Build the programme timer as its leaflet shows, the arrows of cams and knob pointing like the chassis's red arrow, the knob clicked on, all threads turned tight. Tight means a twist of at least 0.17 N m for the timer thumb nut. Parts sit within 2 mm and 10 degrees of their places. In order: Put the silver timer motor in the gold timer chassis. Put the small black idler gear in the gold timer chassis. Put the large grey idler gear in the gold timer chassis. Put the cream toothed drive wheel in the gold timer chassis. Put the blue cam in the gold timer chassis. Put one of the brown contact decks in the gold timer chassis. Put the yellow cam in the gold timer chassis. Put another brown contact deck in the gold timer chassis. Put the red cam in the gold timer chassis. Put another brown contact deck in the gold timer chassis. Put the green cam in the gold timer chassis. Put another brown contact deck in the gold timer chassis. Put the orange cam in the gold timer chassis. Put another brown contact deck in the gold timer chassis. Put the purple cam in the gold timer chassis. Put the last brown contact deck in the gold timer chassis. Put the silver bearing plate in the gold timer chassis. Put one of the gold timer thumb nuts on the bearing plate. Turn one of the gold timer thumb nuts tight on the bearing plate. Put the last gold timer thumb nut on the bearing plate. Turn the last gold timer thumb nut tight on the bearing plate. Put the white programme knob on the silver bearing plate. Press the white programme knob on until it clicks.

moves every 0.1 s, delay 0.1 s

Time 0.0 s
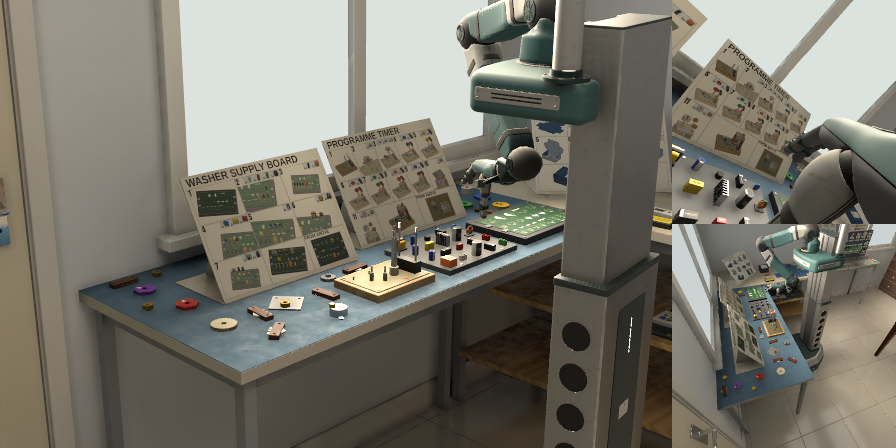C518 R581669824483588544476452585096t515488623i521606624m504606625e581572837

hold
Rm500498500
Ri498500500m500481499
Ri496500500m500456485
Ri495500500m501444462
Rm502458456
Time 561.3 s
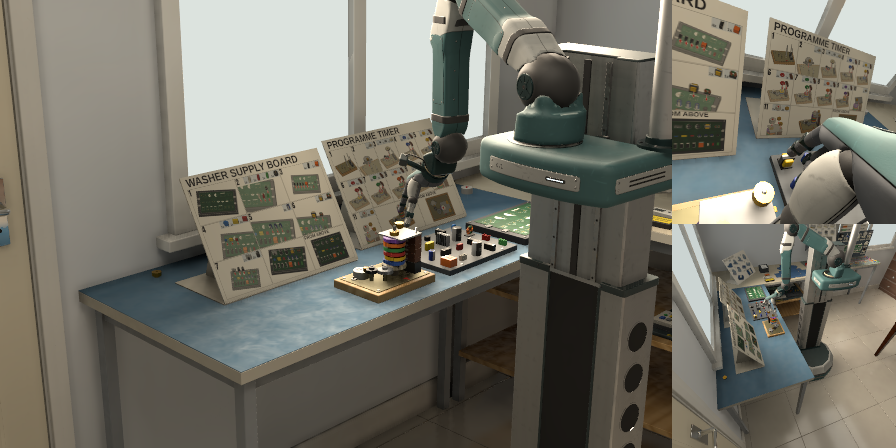C518 R536674808467594498494500600070t515489623i515604624m507543574e562537773

R471487478502480490500t500511500i500488500
R468491475503476490500t500509500i500490500
R467495473504475489500t500512500i500489500
R467498472505475490500t500512500i500489500
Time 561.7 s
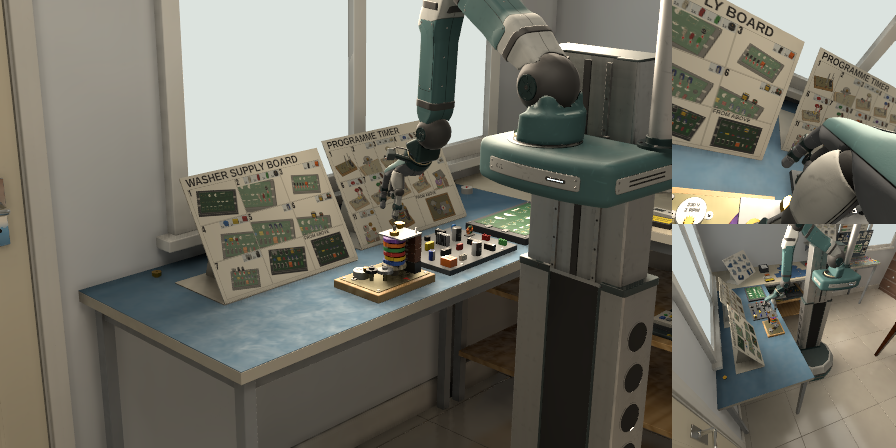C518 R524668798484598494462500593040t515508625i515583626m507543574e555530763

R467500472505475491500t500510500i500495500
R468500471506475491500t500498500
R469501471507474492500t501506499i501490498m500500499
R470505470508474493500t500503500i500497500m500500501
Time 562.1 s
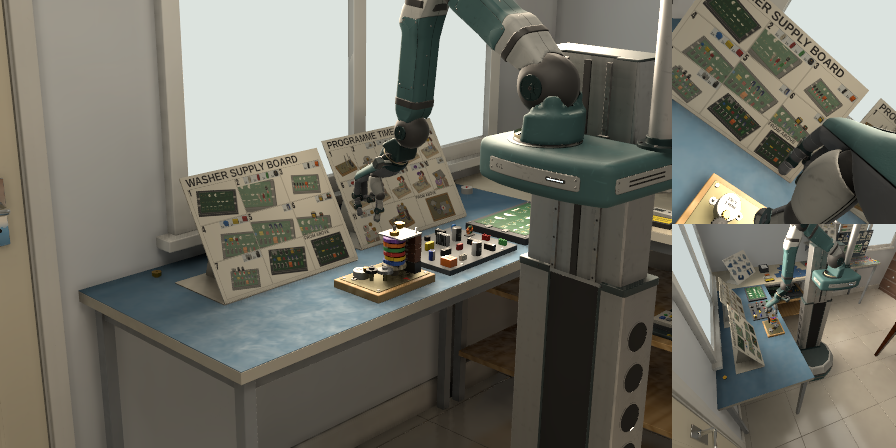C518 R512668787499600499431500572028t515516625i515576626m507543574e547529755

R471512470508475494500t501510498i501491498m500500499
R474525473508478495500t501521495i502482495m500500497
R480535476507482496500t499499500i499503500m500500501
R486533482505488498500t499494501m500500502
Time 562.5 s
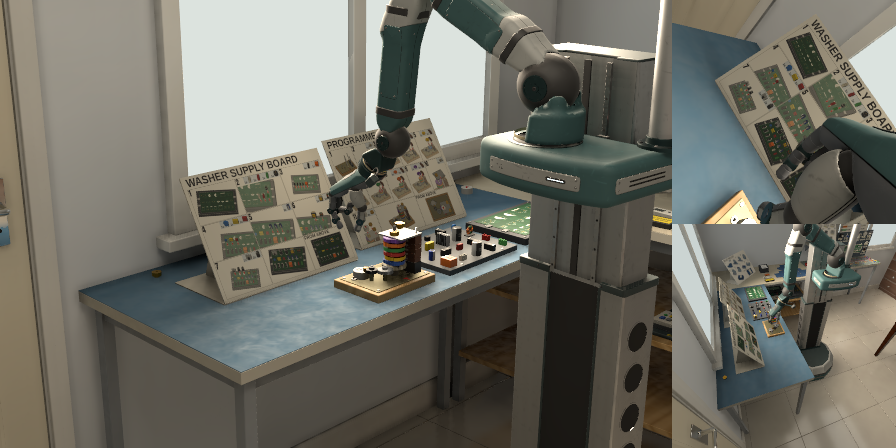C518 R502673777506599511412500547012t516527623i516564623m507543573e539534751

R492524488503493499500
R497513493501497500500t500495501
hold
hold
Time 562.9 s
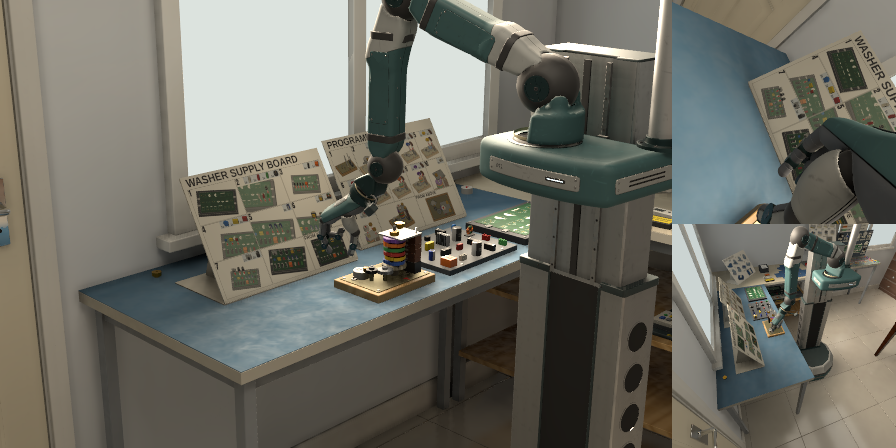C518 R498684772507598517406500535021t515522624i515573625m507543575e532544751

R500500500500500500500
B500500501
B500500511
B500500528
R499499499 B500500543
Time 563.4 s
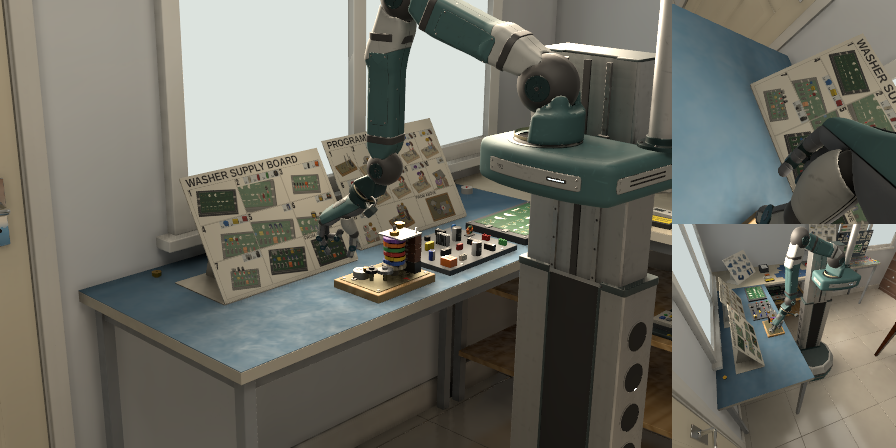C518 R497684770506598517406500534023t515521624i515573625m507543575e531544750

B500500545
B500500533
B500500515
R501500501 B503500502
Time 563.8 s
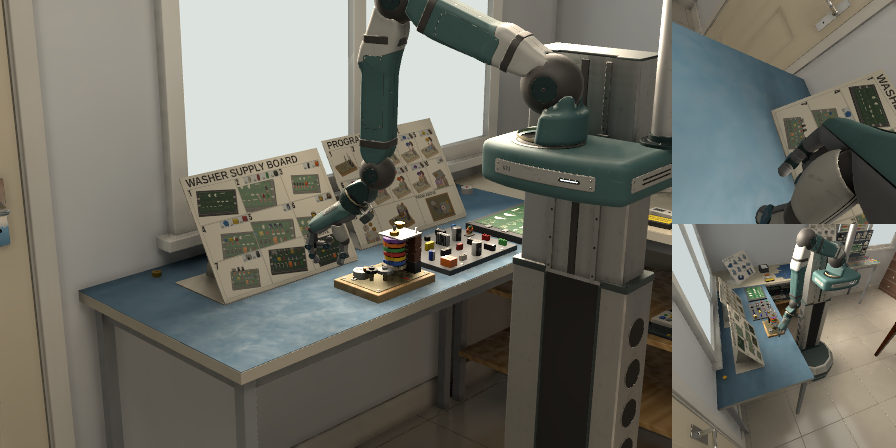C518 R492684757504598518403500523023t515521624i515573625m507543575e528544740

B508500498
B514500499
B519500500
B524500500
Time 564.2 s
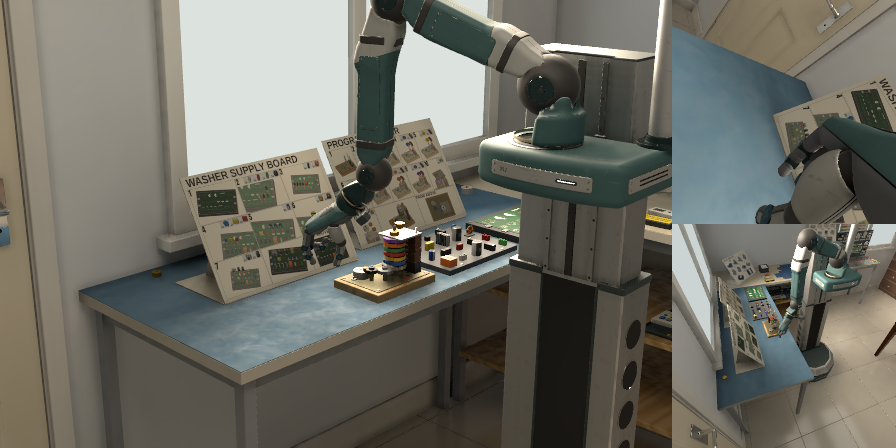C518 R489684755504598518403500523023t515521624i515573625m507543575e526544739

B529500500
B534500500
B539500500
B544500500
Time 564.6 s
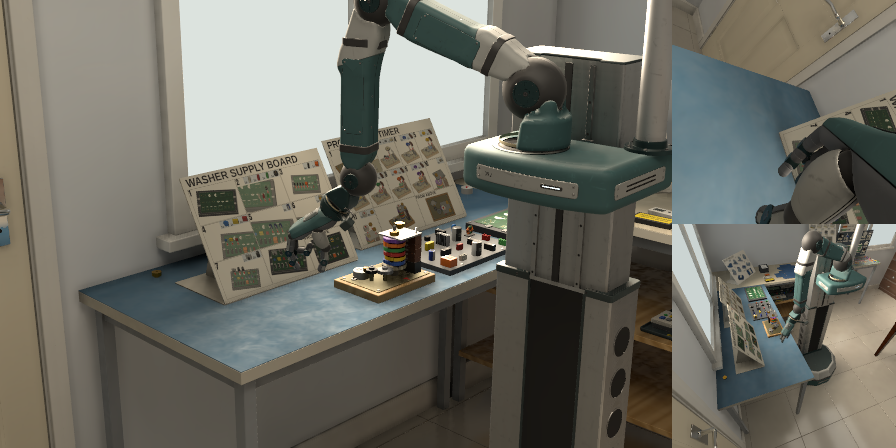C518 R480684745504598518403500523023t515521624i515573625m507543575e517544730

B548500501
B552500501
B555500501
B559500500
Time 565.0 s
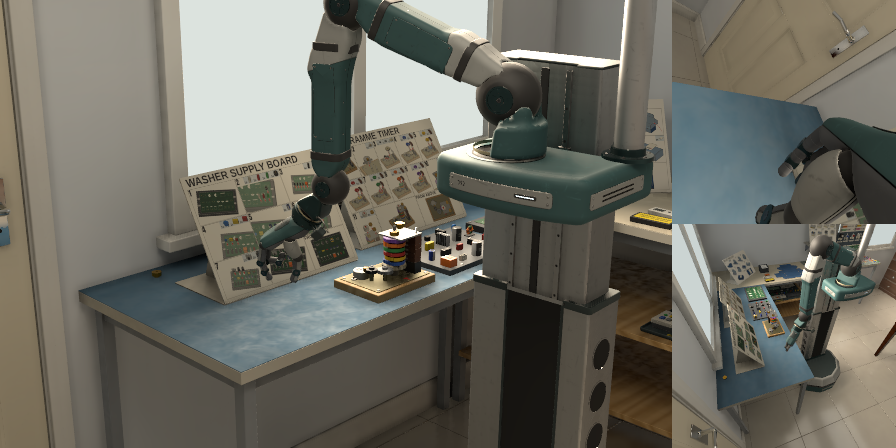C518 R466684730504598518403500523023t515521624i515573625m507543575e503544715

B562500500
B566500500
B569500501
B571500501
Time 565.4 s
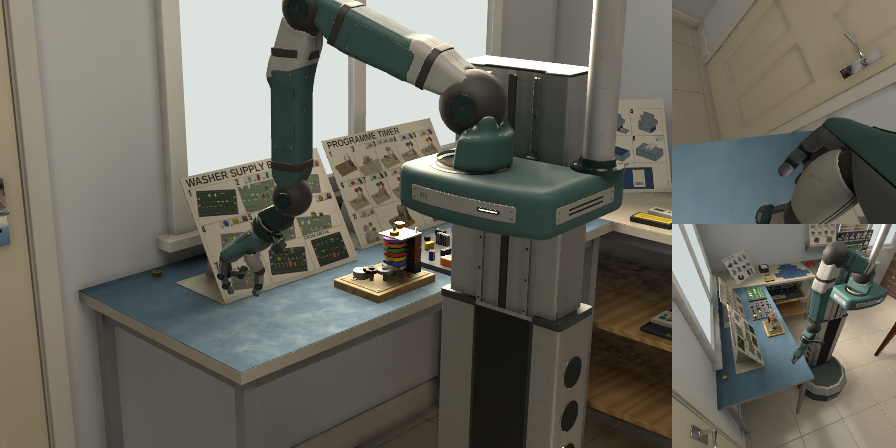C518 R447684711504598518403500523023t515521624i515573625m507543575e485544696

B572500501
B574500500
B575500500
B576500501
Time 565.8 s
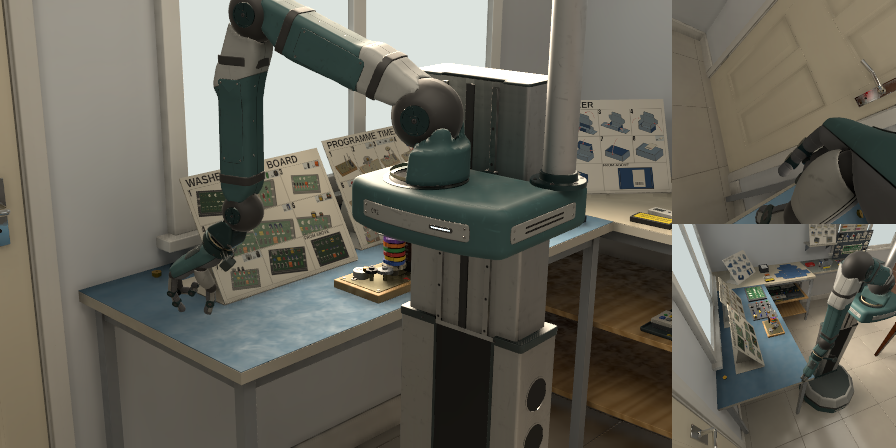C518 R425684688504598518403500523023t515521624i515573625m507543575e464544674

B576500501
R500500500 B576500501
B577500500
B575500501
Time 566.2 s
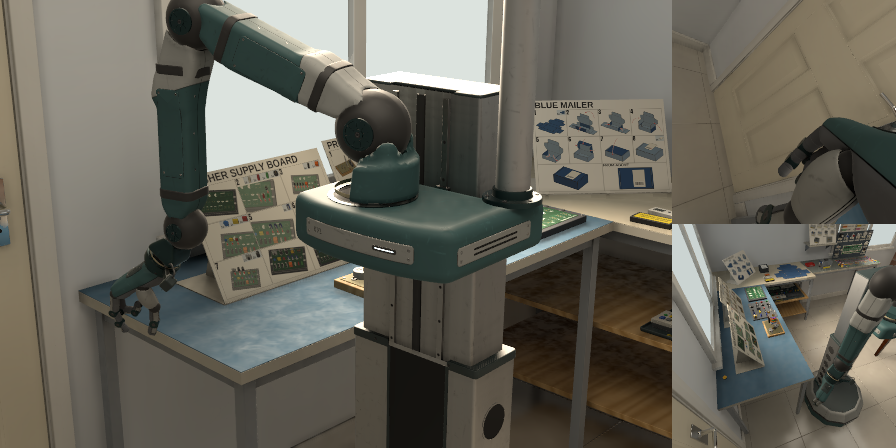C518 R403684664504598518403500522023t515521624i515573625m507543575e441544650

B574500501
B572500501
B570500500
B568500500
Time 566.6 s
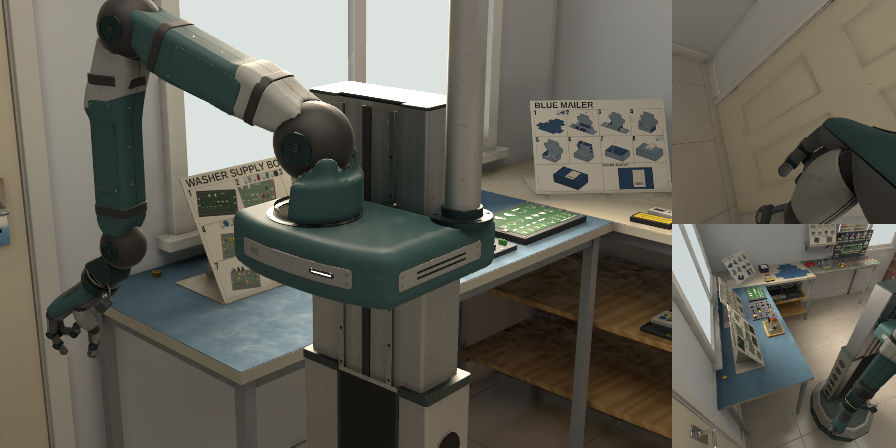C518 R381684641504598518403500522023t515521624i515573625m507543575e419544627

B566500500
B563500501
B559500501
B555500500
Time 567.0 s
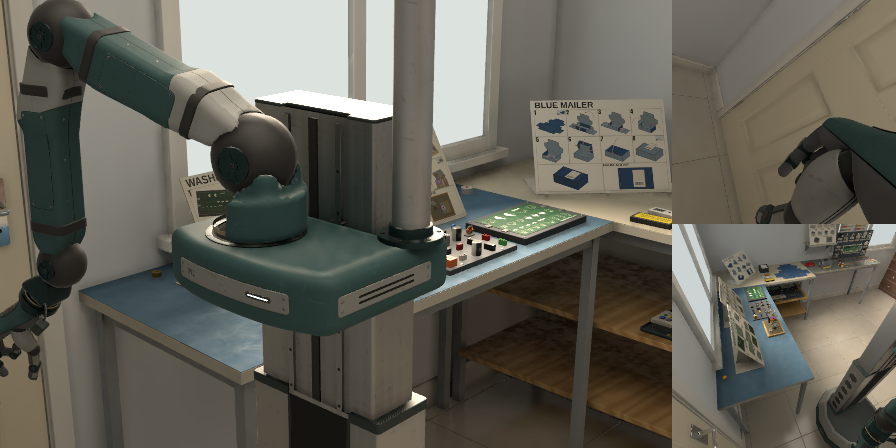C518 R362684621504598518402500522023t515521624i515573625m507543575e400544607

B552500500
B547500500
B543500501
B539500500
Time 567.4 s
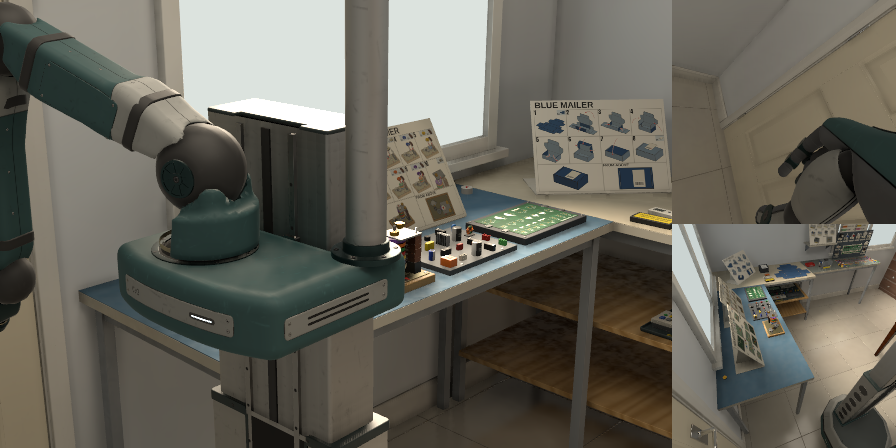C518 R347684605504598518402500522023t515521624i515573625m507543575e385544590

B534500500
B529500500
B524500501
B518500500
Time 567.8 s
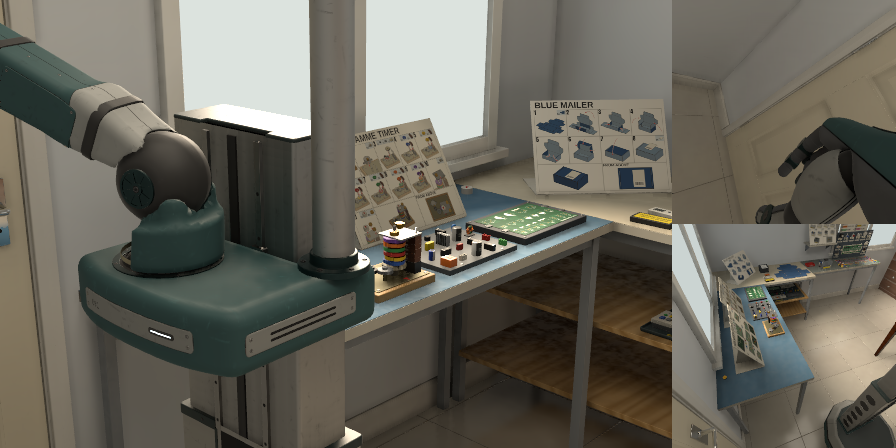C518 R337684595504598518402500522023t515521624i515573625m507543575e374544579

B513500500
B508500500
B503500499
B500500496
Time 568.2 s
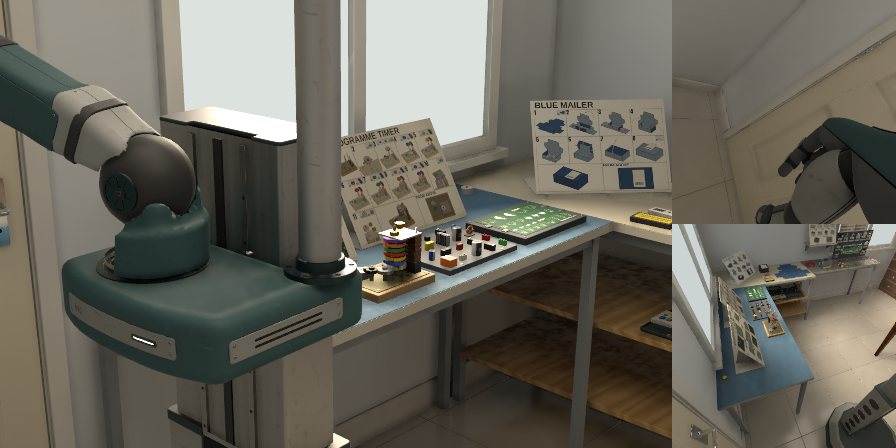C518 R334684591504598518402500522023t515521624i515573625m507543575e370544575

B500500489
B500500482
B500500475
B500500469
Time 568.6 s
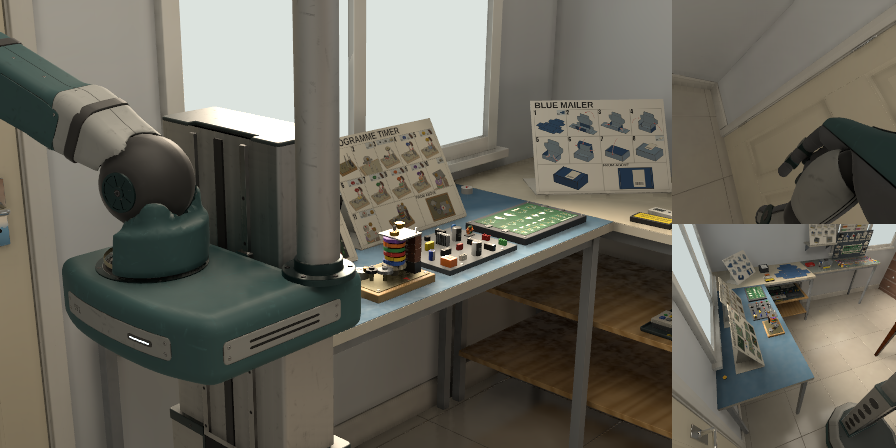C518 R336684596505598518403500525023t515521624i515573625m507543575e371544577

R500500501 B500500462
R500500501 B500500457
B500500451
B500500446
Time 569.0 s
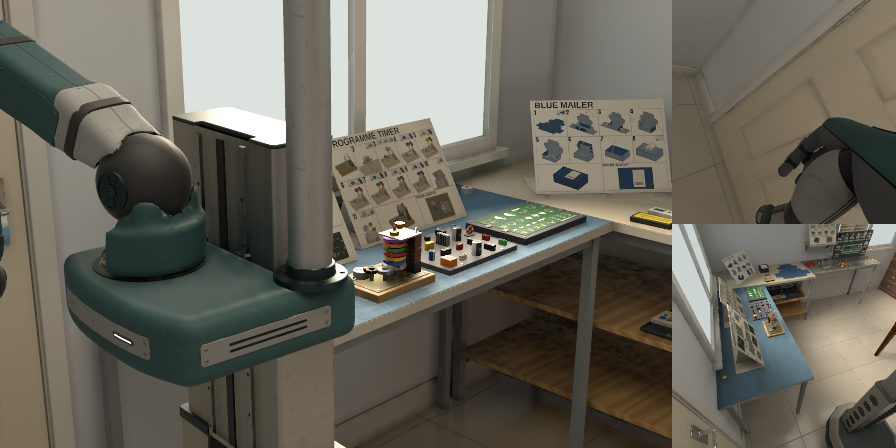C518 R341684609507598517407500537023t515521624i515573625m507543575e374544585

B500500440
B500500436
B500500431
R501500500 B500500427
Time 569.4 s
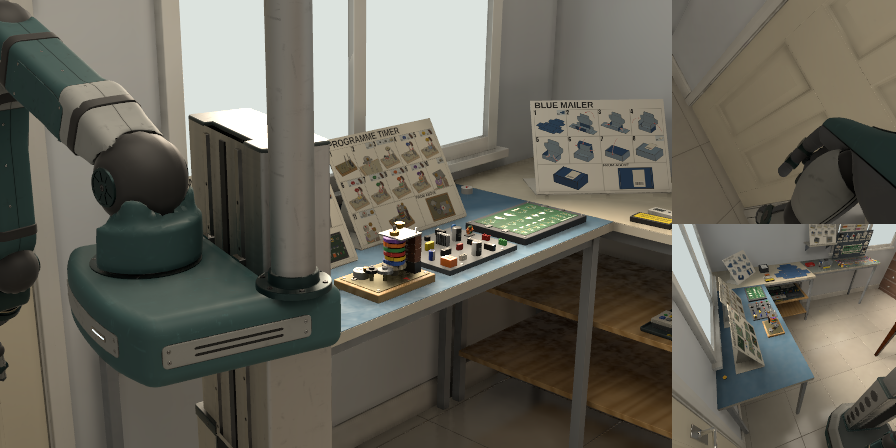C518 R353684627510598515415500553023t515521624i515573625m507543575e381544598

B500500423
B500500421
B500500419
B500500417
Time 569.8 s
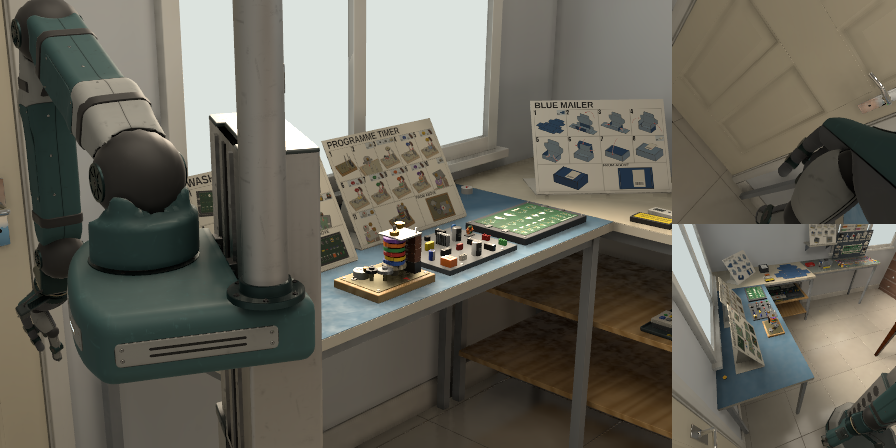C518 R373684647513598513429500571023t515521624i515573625m507543575e393544612

B500500414
B500500414
B500500413
B500500413
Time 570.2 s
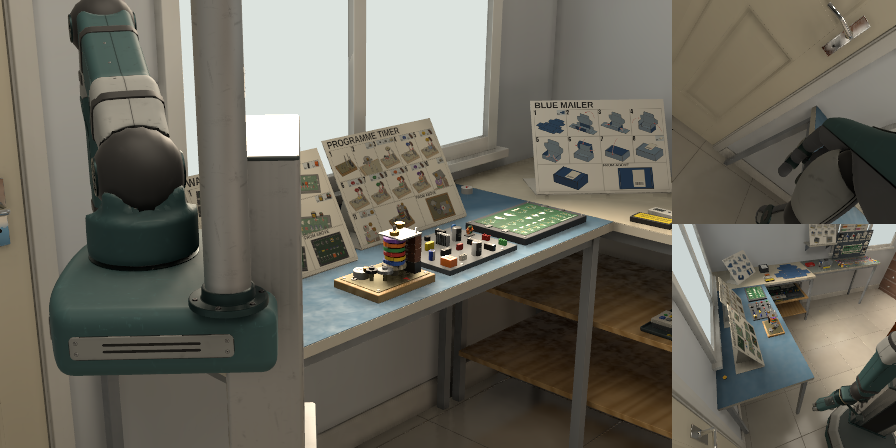C518 R400684663516598509449500586023t515521624i515573625m507543575e410544624

B500500413
B500500415
B500500416
B500500419
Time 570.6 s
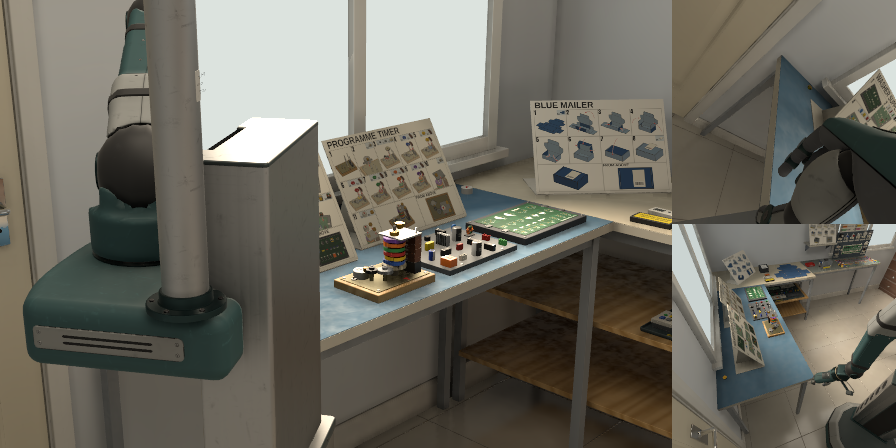C518 R429684672518598505473500596023t515521624i515573625m507543575e430544632

B500500421
B500500425
B500500429
B500500433
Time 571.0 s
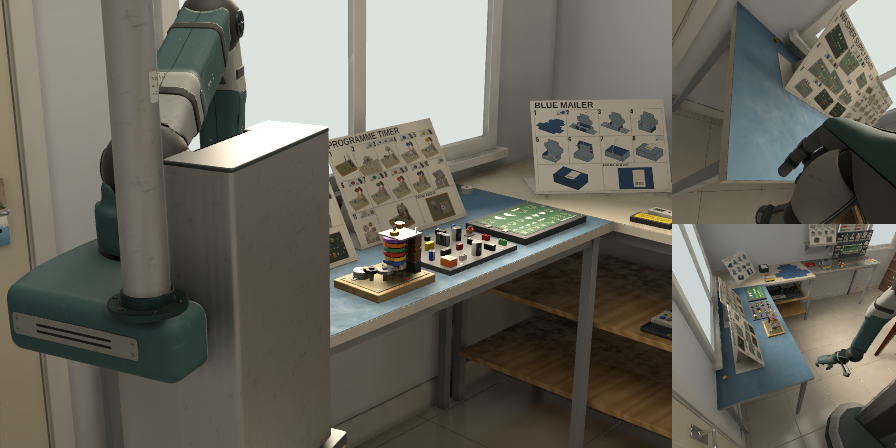C518 R458684673518598500496500600023t515521624i515573625m507543575e449544634

B500500437
B500500443
B500500448
R500500500 B500500453
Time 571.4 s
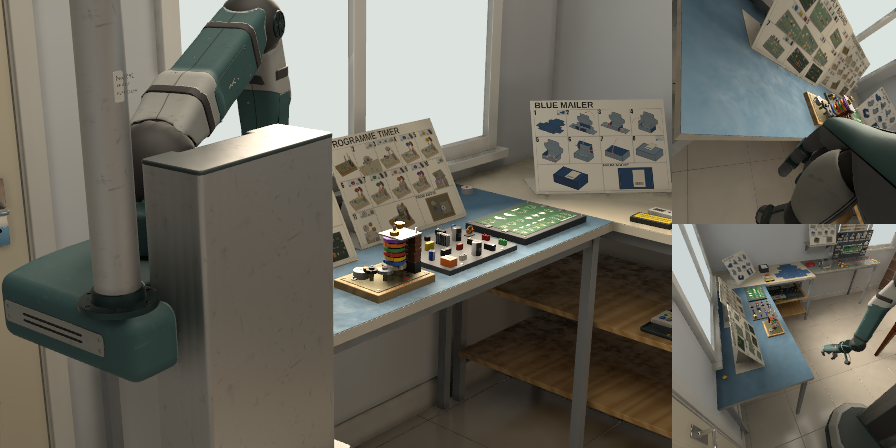C518 R479684670518598497514500599023t515521624i515573625m507543575e464544633

B500500459
B500500465
B500500472
B500500478
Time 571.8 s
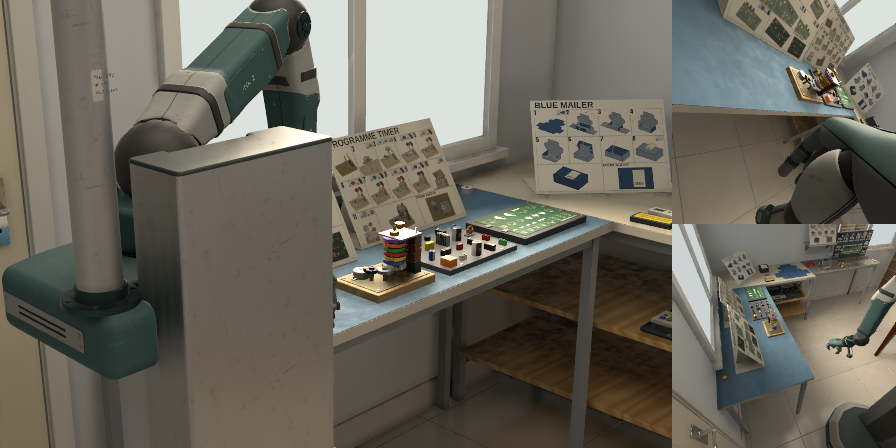C518 R493684666518598495525500597023t515521624i515573625m507543575e474544630

R500500500 B500500485
R499500500 B500500492
B502500497
B509500500
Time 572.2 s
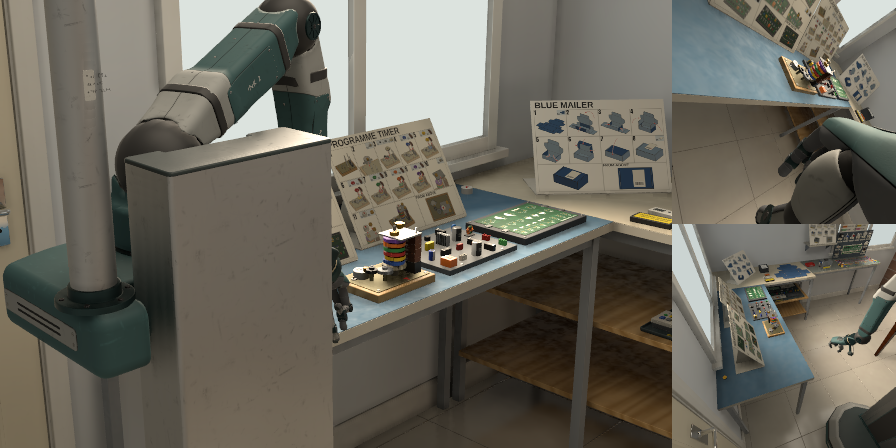C518 R497684664517598494529500596023t515521624i515573625m507543575e478544629

B519500501
R499500502 B531500501
B541500501
B550500500
